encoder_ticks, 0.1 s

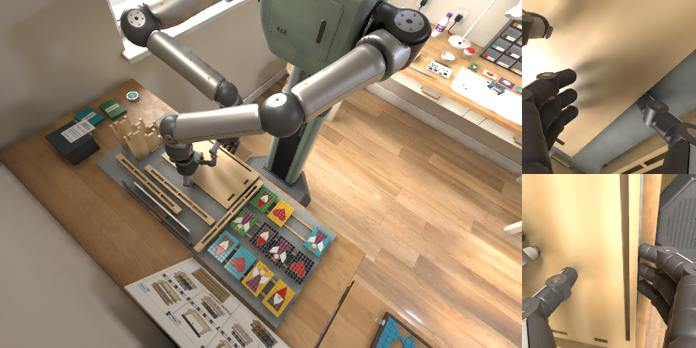R joints 77 23 -119 122 -69 -41 10, 356 -103 899, 22 -1 -97, -97 3 -22, 65, tips 0 -45 145, 23 38 146, 0 38 147, -23 38 147. L joints 76 -14 -110 48 -67 13 6, 492 -127 898, -18 -11 -98, 84 50 -22, 64, tips 0 39 144, 23 -43 146, 0 -43 147, -23 -43 146. Torso joints 883. Base. Camera 776 296 1742, -45 -23 -86, -60 79 11
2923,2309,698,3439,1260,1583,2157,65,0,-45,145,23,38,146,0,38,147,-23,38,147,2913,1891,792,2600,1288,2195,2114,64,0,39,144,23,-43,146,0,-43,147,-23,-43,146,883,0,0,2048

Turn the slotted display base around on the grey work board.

2933,2302,691,3452,1253,1582,2180,62,0,-44,145,23,36,147,0,35,147,-23,35,147,2917,1887,792,2585,1285,2209,2105,59,0,34,144,23,-43,146,0,-43,146,-23,-43,146,885,0,0,2048
